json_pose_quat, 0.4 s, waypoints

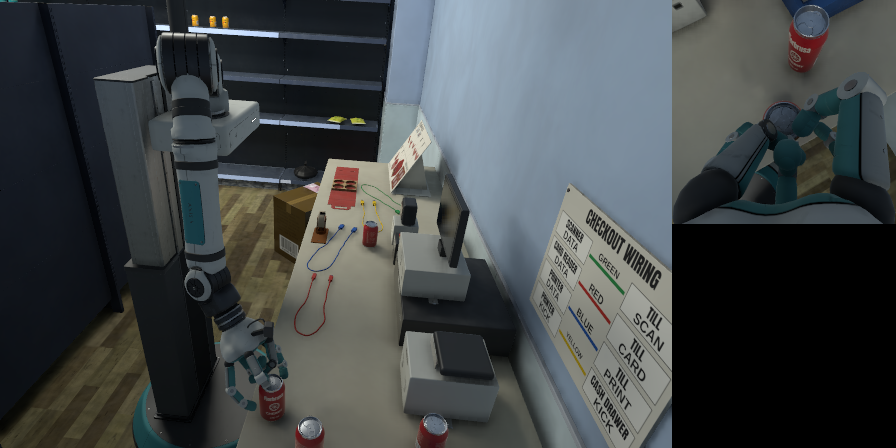R 363 -516 78, 56 -30 -77, -83 -21 -52, 50, tips 0 25 108, 25 -8 108, 30 39 148, 16 -19 78, -46 -16 148. Base. Camera 509 -1084 760, -5 88 -46, 99 9 5
{"arm": {"position": [0.363, -0.516, 0.078], "rotation": [0.078, -0.705, 0.622, -0.332], "gripper": 0.050, "thumb": [0.000, 0.025, 0.108], "index": [0.025, -0.008, 0.108], "middle": [0.030, 0.039, 0.148], "ring": [0.016, -0.019, 0.078], "little": [-0.046, -0.016, 0.148]}, "base": [0.000, 0.000, 0.000]}

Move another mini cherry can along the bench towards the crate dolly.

{"arm": {"position": [0.361, -0.516, 0.084], "rotation": [0.078, -0.704, 0.624, -0.331], "gripper": 0.053, "thumb": [0.000, 0.032, 0.090], "index": [0.025, -0.009, 0.109], "middle": [0.029, 0.039, 0.147], "ring": [0.013, -0.017, 0.093], "little": [-0.047, -0.016, 0.148]}, "base": [-0.001, 0.000, 0.000]}
